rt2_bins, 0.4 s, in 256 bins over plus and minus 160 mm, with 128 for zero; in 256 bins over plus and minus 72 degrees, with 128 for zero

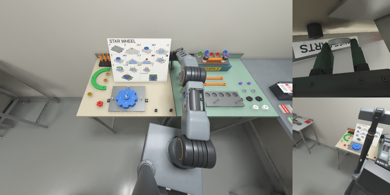R 748 207 49, 38 69 -61, -86 50 4, 35. Base. Head 12 60. Camera 6 181 638, 49 10 -87, 21 -98 0

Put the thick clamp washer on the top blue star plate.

0 95 71 160 121 129 128 255 128 128 128 128 128
